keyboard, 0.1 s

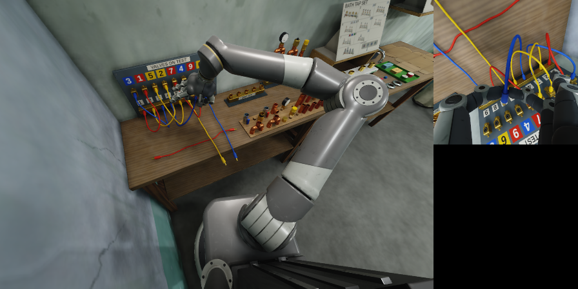R -102 481 569, -35 88 32, -93 -37 2, 8, tips 0 -18 157, 30 97 176, 0 13 159, -30 102 174. Base. Camera 692, 0 83 56, 100 0 0

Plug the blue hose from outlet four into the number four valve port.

> a4 r2 w16 i1 q6 j1 x8
